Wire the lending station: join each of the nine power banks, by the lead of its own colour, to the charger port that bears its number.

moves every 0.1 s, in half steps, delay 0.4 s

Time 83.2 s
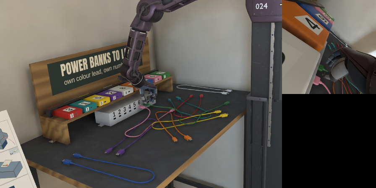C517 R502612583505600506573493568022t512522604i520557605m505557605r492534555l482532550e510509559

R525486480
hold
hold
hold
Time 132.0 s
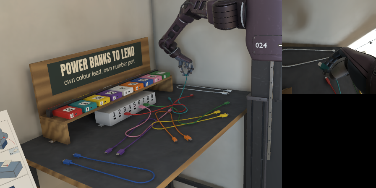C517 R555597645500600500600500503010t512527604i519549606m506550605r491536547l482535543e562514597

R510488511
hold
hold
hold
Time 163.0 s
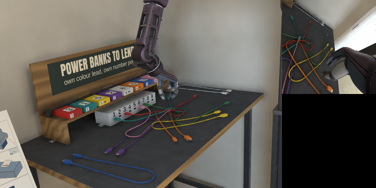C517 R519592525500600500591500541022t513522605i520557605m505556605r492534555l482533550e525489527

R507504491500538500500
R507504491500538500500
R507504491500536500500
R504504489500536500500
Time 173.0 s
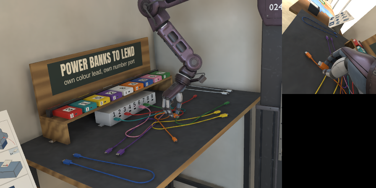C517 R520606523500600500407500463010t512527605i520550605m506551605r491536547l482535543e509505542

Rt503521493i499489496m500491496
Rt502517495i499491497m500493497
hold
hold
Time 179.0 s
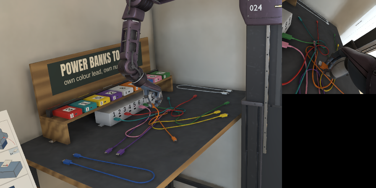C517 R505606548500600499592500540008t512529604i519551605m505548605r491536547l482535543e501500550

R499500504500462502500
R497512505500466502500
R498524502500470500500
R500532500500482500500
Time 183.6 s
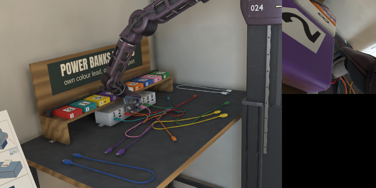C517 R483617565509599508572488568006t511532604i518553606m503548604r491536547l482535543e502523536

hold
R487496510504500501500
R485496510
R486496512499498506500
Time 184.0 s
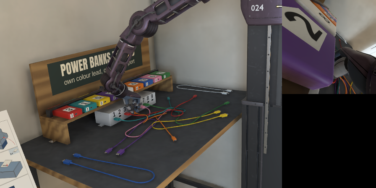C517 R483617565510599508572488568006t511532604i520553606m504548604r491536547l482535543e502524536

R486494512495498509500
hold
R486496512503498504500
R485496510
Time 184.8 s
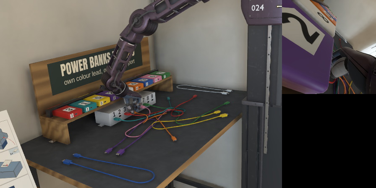C517 R484617565509599507573489568006t512531604i522552606m505548605r491536547l482535543e502523537

R498496500t504527486i494482493m499487493
R500496498t503526487i492484493m498488494
R503498495t502525489i493485494m498489495
R513500492t503521491i496486495m500491496
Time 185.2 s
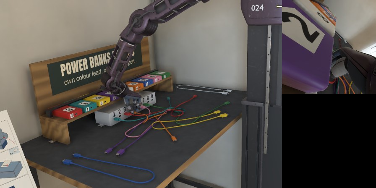C517 R484617565509599507573489568006t512531604i524552606m505548605r491536547l482535543e501522537

R515500494t503514494i499492497m501492496
R514504498498500500500t502511496i499491497
Rt501507497i500493498m500495498
Rt501508497i499493498
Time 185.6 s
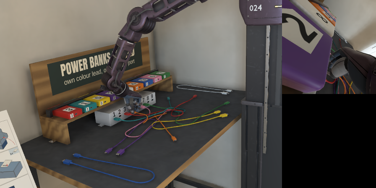C517 R484617564508599507572489568002t512534603i519550605m505548605r491536547l482535543e501519539

Rt499495503i501498501m500499502r500498508l501498507
Ri500497501m500498502
R504498497t500497502i500496500
R509498493t500501500i499497499m500498499l500500502
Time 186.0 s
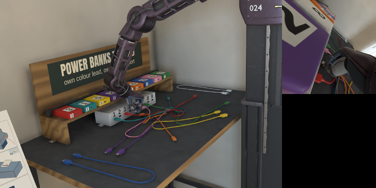C517 R486618564507600507572490568000t513540601i520546604m505544603r491536547l482535543e501519539

R515498490t500504499i499497498m500498498r500500498l500500498
R511498492500500502500t500503499i499498499m500498499
hold
Rr500501498l500501498
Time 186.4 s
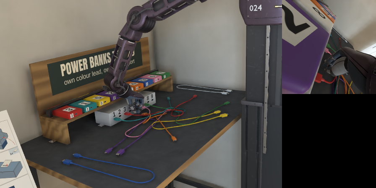C517 R487618564507600507572490568000t513536604i520543606m505543606r491534555l482533550e501519539

hold
R504494497t500501499i500498499m500500499
R507482495t500496500i500504500m500505500r500500501l501500501
R512474496500498502500t500489501i501510500m500511500l500500501
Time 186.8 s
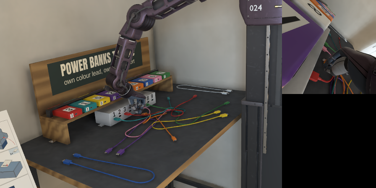C517 R488618563507600507572491568000t513536604i520544605m505543605r491534552l482533547e501518540

R516472502496492503500t500486501i501512500m500513500r500500502
R523474507495486505500i500510500l500500501
R528476512493482507500r500500502l500500501
R528480512491482507500l500500501
R522484509493488505500l500500501
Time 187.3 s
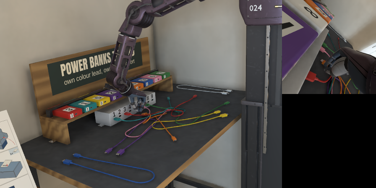C517 R489614562506600506572491569006t513530604i520549605m505549605r491534552l482534547e500511543

R513490504496492503500r500500501
Rl501500501
Rr500499501
hold
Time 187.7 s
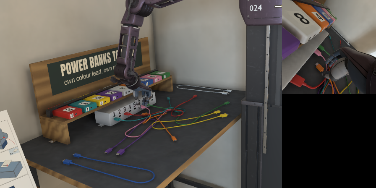C517 R495610565500600501563499578022t513522604i520557605m505556605r491534554l481534548e501502549

Rl500499501
R502500498500502500500t500498500i500502500m500502500
R502506500500508500500
R500514502500514502500
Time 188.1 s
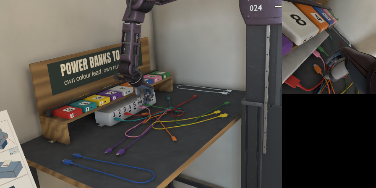C517 R495609565500600500561500579022t513522604i520557605m505557605r491534556l482533549e501502550

R499522504502520502500
R497526505502522502500
R499528504502518502500
R500528502502512502500
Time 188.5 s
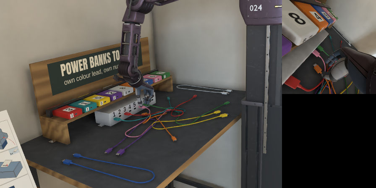C517 R495610565499600500565500576025t513520604i520558605m505558605r491533556l482532550e501503549

R502526498
R504522497500502500500
R506516497
R505510495
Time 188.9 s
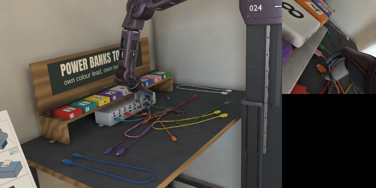C517 R495617567499600502574500567026t513520604i520559605m505558605r491533556l482532550e501510546

hold
hold
hold
Rt500505500i500495500m500496500
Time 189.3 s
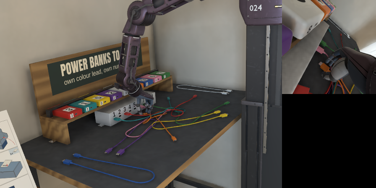C517 R495621566499600502575500566026t513520604i520559605m505558605r491533556l482532550e502514544

R502500498
Rt500505500i500495500m500496500
Rt500504500i500495500m500496500
Rt500504500i500495500m500496500
Rt500502500i500499500m500496500
Rt500499500i500501500m500495500
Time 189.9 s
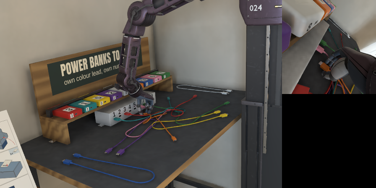C517 R495621566499600502575500566018t513524604i520555605m505555605r491533556l482532550e502515544

Rm500495500
Rt500504499i500497499m500499499
Rt500510498i499494499m500498499r500501498l501501498
Rt501513497i499493498m499497498r500500497
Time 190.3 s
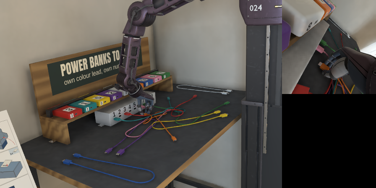C517 R495621566499600502575500566014t513525605i520553606m505551605r491533556l482532550e502515544

R500500498500496500500
R498500498500488500500t501512497i499494498r500500498l500500498
R498500498498480498500r500500498
R496500499498474498500r500500498l500500498
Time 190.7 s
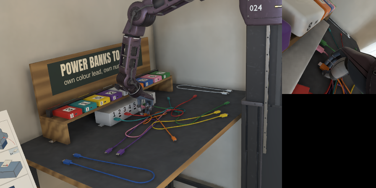C517 R495621566499600502575500566012t513526605i520551606m506550605r491534555l482533549e502515544

R496502499498476498500
R496502499500482498500i499493498m500495498r500500498l501501498
R500504498500488500500
R502506498
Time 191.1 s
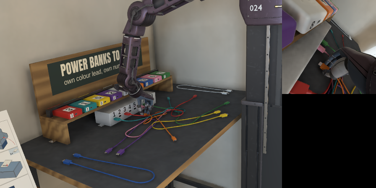C517 R495621566499600501568500574011t513527605i520551605m505550605r492534552l482533547e501514544

Rr500501498l500500498
hold
R500502498
hold
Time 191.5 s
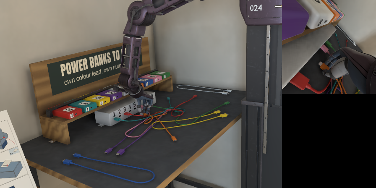C517 R494621566500600500558500581012t512526605i520551605m505550605r492534550l482534545e501514544

Rt501514496i499492498m500494498r500501499l500501499
Rt502521492i498489496m500491496l500501500
Rt503523491i498487496m500490495
Rt503524491r500501499
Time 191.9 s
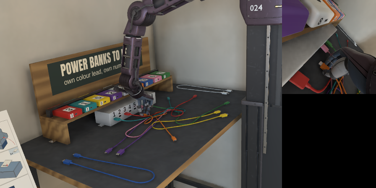C517 R494622566500600500558500581011t512526605i520551605m505550605r492534548l482534543e501514544

Rm499490495
Rl500500499
hold
hold
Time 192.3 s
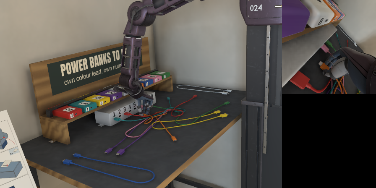C517 R494622566500600500558500581010t512527605i520551606m506550605r492535548l482535543e501514544

R503492493
R508482487
R518472473500502500500
R528466457500504500500
R536468442500504500500
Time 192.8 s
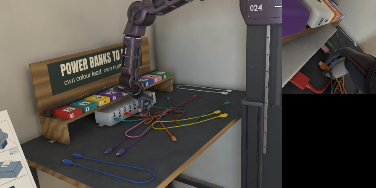C517 R494621566500600500558500581010t512527605i520551606m505550605r492536547l482535542e501514544

R539474437500504500500
R533484448
R521492466500502498500m500485493
R511498482t499519492i499497499
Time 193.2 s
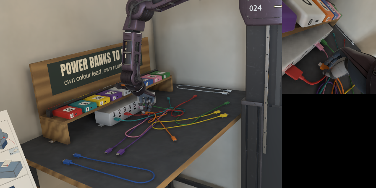C517 R498616560500600500560500580010t512527605i520550606m505550605r492536547l482535542e501507546

Rt498516493i500499500m500485493
Rt499511496i500499500m500490496
Rt501509496i499494498m500498500
Rt499497503i500497501m501501504r500498509l501498508
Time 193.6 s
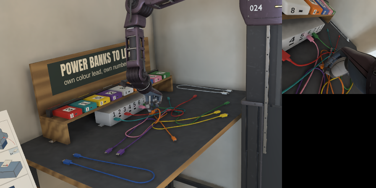C517 R504613550500600500561500579003t515532604i519542603m505552606r492536547l482535542e500506546

hold
Rt499499502m500499502
Ri500498499m500501500r500500502l500500502
Rt499497500i500503500m500505500
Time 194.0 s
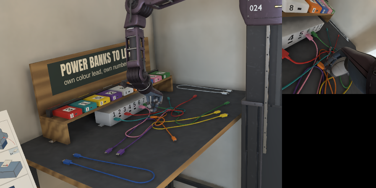C517 R504613550500600500561500579000t514538602i519545605m505542603r492536547l482535543e500506546

Rt499490500i501510500m500512500
Rt499486500i500516501m500514500
Ri500512500m500511500
hold
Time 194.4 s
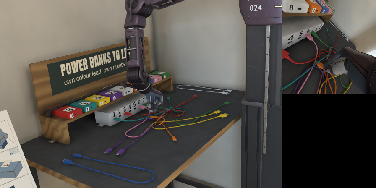C517 R504613550500600500561500579000t513535605i520543606m505542605r492534555l482533550e500506546

hold
hold
hold
hold
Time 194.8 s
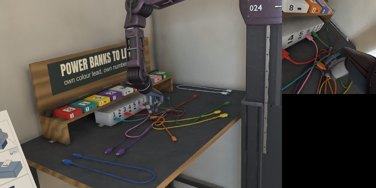C517 R504613550500600500561500579021t512523605i520557606m505556605r492534555l482533550e500506546

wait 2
R502500500500502500500
R504504501500506498500
R507508507497510496500
R510512511495512495500
R510514511493514495500
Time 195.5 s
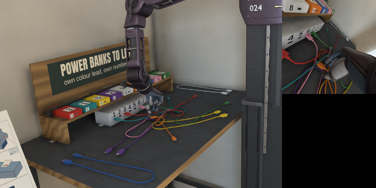C517 R504613550500600500561500579024t512521605i520558606m505558605r492534555l482533550e500506546

R507516509495512497500
R505518505498506498500
R500518502500502498500
R498518500
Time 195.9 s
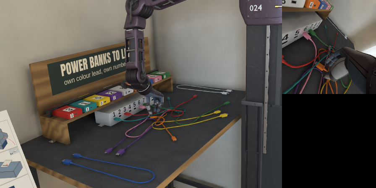C517 R506615552504600496568500573024t512521605i520558606m505558605r492534555l482533550e501508546

R500514500
R500510502
R500506500
hold
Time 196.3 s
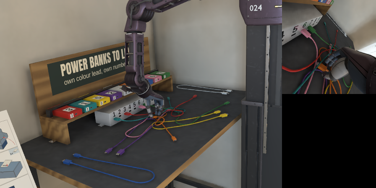C517 R506620553505600495570500571024t512521605i520558606m505558605r492534555l482533550e501511545

hold
Rt500502500i500497500m500499500
Rt500507500i500493500m500495500
hold
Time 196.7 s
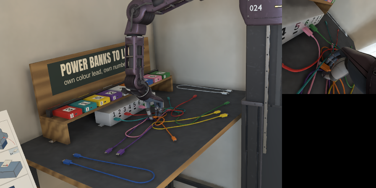C517 R506621554505600495570500571024t512521605i520558606m505558605r492534555l482533550e501513544

Rt500506500i500493500m500495500
Rt501502500m500495500
Rt501501499i500498499m500497500
Rt501511497i499493498m500496498
Rt502518495i498490497m499494497r500500498l500500498
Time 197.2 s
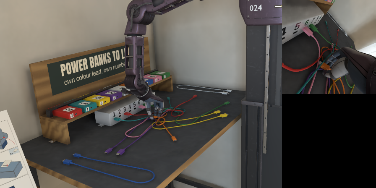C517 R506621554505600495570500571014t512526605i520552606m505553605r492534555l482533550e501513544

Rt502523492i498488496m499491496
Rr500500497l501500498
Rl501500498
Rr500500498
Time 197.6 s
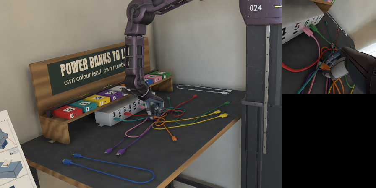C517 R505621554505600495570500571012t512526605i520550606m506551605r492534555l482533550e501513544

Rt503518494i497491497m500493497r500500498l500500498
Rt503516495i498492497m500494497r500500498l500500498
Rr499500498
Rr499500498l500500498
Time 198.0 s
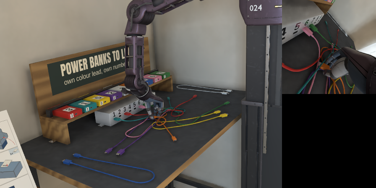C517 R505621554505600495570500571010t511527605i521549606m505551605r492534552l483533547e501513544

Rr500500498
hold
R505496495
R511492490
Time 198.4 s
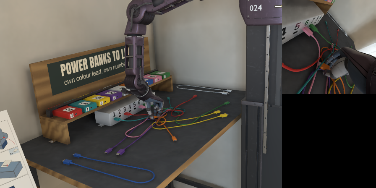C517 R506621554505600495570500571011t511527605i521550606m505551605r492534549l482533545e501513544

R516486485r499501499l500501499
R519480481
R521478481500504500500
R524478482500510500500
R528480484502520502500
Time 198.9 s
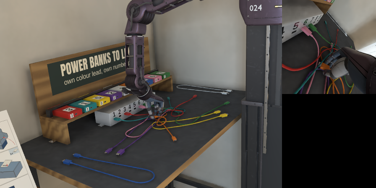C517 R507620553505600495570500571011t511527605i521550606m505551605r492534548l482533544e501511545

R532482485502528502500r500501499l500501500
R536484486502534502500
R537484488504536501500
R536484486504536501500
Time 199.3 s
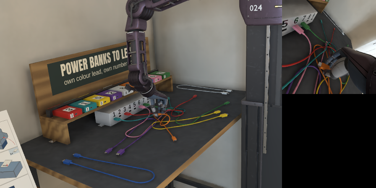C517 R511616549504600495574500568011t511527605i521550606m505551605r491534548l482534543e501507546

R536484486504536501500
R535486489504536501500
R535488493504536501500
R536492500502536502500
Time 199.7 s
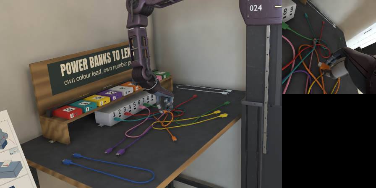C517 R518613546502600497588500548011t511527605i521550606m505551605r491535547l482535543e501504549

R536498511500536500500
R537502517500536498500
R535504519500538500500
R535506519500538500500
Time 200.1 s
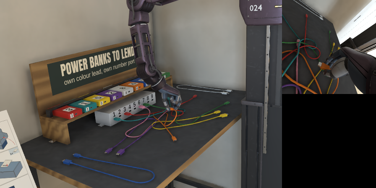C517 R526610545500600500597500522011t511527605i521550606m505551605r491535547l482535543e502502551

R534506521500536500500
R534506521500536500500
R536506521500536500500
R536506521500536500500
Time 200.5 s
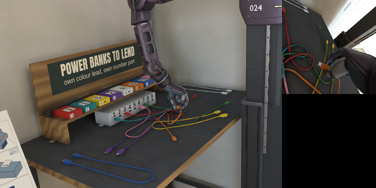C517 R533611549500600500600500495011t511527605i521550606m505551605r491535547l482535543e503502552

R534506521500536500500
R533506519500536500500
R531506517500536500500
R529512518500530502500
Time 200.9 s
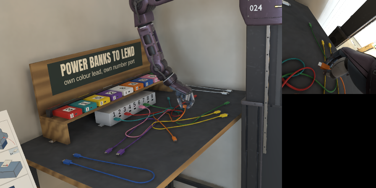C517 R540612554500600500595500469011t511527605i521550606m505551605r491535547l482535543e505504554

R525518518500522502500
R521524517500514500500e514538502
R516530514
R509528509
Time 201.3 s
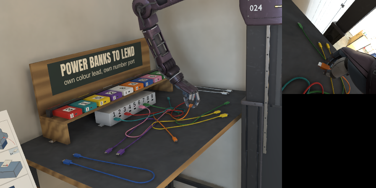C517 R547614559501600500584500446011t511527605i521550606m505551605r491535547l482535543e508509556

R507518503
R504510499
hold
hold
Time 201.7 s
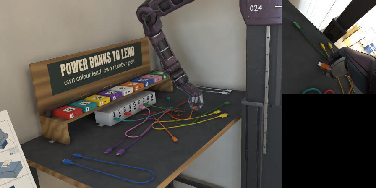C517 R551620562500600500579500439011t511527605i521550606m505551605r491535547l482535543e511516556

hold
hold
hold
R499500496
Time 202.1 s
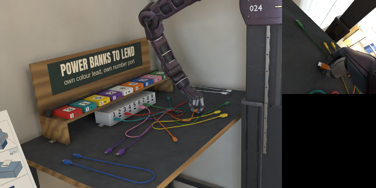C517 R552622563500600500579500439011t511527605i521550606m505551605r491535547l482535543e512517556

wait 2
Rt502515496r500501500
Rt501507498i499496499m500497499
Rt500499500i500501500m500501500r500499500
Rt500498500i500503500m500503500r500499500
Rt501496500i500505500m500504500
Rt501495500i500508500m500507500r500500501l500500501
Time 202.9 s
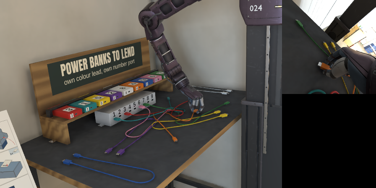C517 R552622563500600500579500439011t511526605i521549606m505551605r491536547l482535543e511517556

Rt501496499i499506499m500504500r500499503l501498503
Rt501499499m500501500r500499506l500498504
Ri499500500l500499502
Rl500500501
